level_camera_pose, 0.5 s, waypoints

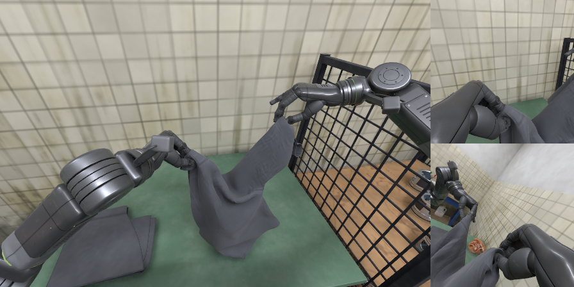R 174 229 436, -56 82 10, -81 -57 17, 0, tips 23 47 121, 20 62 125, 6 43 124, -12 49 122, -27 88 110. L -63 291 360, 56 73 39, 20 34 -92, 0, tips 14 -37 124, 22 -49 125, 4 -48 126, -12 -47 122, -28 -88 110. Base. Head -9 34. Camera 1504, 0 57 82, 100 0 0
R544557359444582510419443517000t500500500i500500500m500500500r500500500l500500500 L484573340556573539520534408000t500500500i500500500m500500500r500500500l500500500 B500500500 E500500

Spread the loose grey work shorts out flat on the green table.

R547574362450585516420447528000t497526484i500482493m499493496l500499500 L481555345540580544514542410000t506461479i496523488m501512493l500499500
